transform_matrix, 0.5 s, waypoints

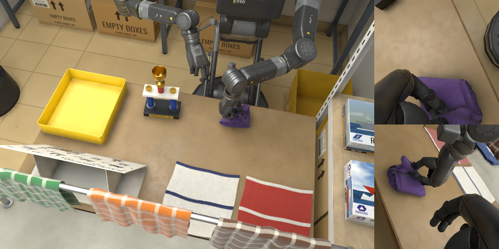R 385 -173 143, 0 0 -100, 86 51 0, 41, tips 15 19 124, 24 75 126, 6 75 126, -10 40 66, -21 39 60. L 499 -1 59, -9 63 -77, -11 76 64, 0, tips 16 -36 125, 25 -49 125, 8 -50 124, -10 -43 57, -22 -42 52. Base. Camera 1293 -112 1173, -53 -7 -84, -14 99 1
right matrix: -0.508 0.861 0.002 0.385 0.861 0.508 0.000 -0.173 -0.001 0.002 -1.000 0.143; gripper: 0.041; thumb: 0.015 0.019 0.124; index: 0.024 0.075 0.126; middle: 0.006 0.075 0.126; ring: -0.010 0.040 0.066; little: -0.021 0.039 0.060
left matrix: -0.989 -0.115 -0.093 0.499 -0.148 0.759 0.634 -0.001 -0.002 0.640 -0.768 0.059; gripper: 0.000; thumb: 0.016 -0.036 0.125; index: 0.025 -0.049 0.125; middle: 0.008 -0.050 0.124; ring: -0.010 -0.043 0.057; little: -0.022 -0.042 0.052
base: 0.000 0.000 0.000

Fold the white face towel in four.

right matrix: -0.508 0.861 0.001 0.385 0.861 0.508 -0.001 -0.172 -0.001 0.001 -1.000 0.142; index: 0.024 0.074 0.126; middle: 0.006 0.074 0.125; ring: -0.010 0.040 0.065
left matrix: -0.989 -0.141 -0.043 0.501 -0.147 0.939 0.312 -0.015 -0.004 0.315 -0.949 0.060; gripper: 0.024; thumb: 0.015 -0.028 0.124; index: 0.024 -0.066 0.125; middle: 0.007 -0.066 0.125; ring: -0.010 -0.040 0.066; little: -0.022 -0.040 0.058
